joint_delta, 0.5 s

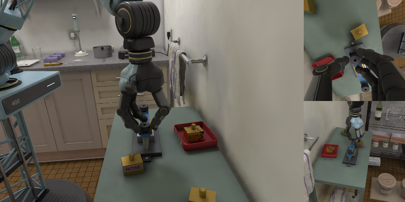R joints -17 34 -38 107 28 48 151, 674 -128 109, 0 0 -100, -99 11 0, 36, tips 0 -27 175, 30 14 175, 0 32 178, -30 14 175. Torso joints 478. Camera 819 -663 403, -21 90 -38, 98 20 -5

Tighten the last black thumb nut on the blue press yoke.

R490479490498483514500529t500484500i500526503m500513500r500526503
